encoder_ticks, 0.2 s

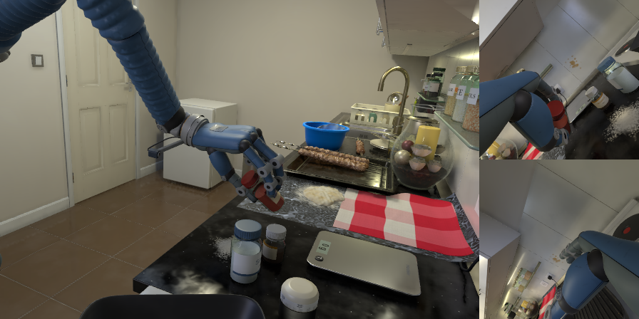R joints 94 48 54 93 85 -38 -84, 791 -131 215, 10 99 7, 99 -10 2, 154, tips 26 -17 196, 37 167 199, 7 168 200, -22 168 194. L joints 113 -12 -40 116 -16 79 27, 750 490 93, 60 17 -78, -80 19 -58, 41, tips 26 -41 197, 42 -108 200, 11 -108 199, -19 -69 90. Torso joints 319. Camera 994 -263 401, -37 89 -28, 91 40 8
3114,2594,2661,3105,3019,1618,1094,154,26,-17,196,37,167,199,7,168,200,-22,168,194,3330,1915,1587,3371,1870,2949,2358,41,26,-41,197,42,-108,200,11,-108,199,-19,-69,90,319

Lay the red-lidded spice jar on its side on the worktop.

3113,2594,2661,3104,3018,1617,1095,154,26,-17,196,37,167,199,7,168,200,-22,168,194,3277,1929,1556,3361,1860,3065,2276,26,29,-62,193,40,-97,196,11,-98,196,-19,-69,90,319
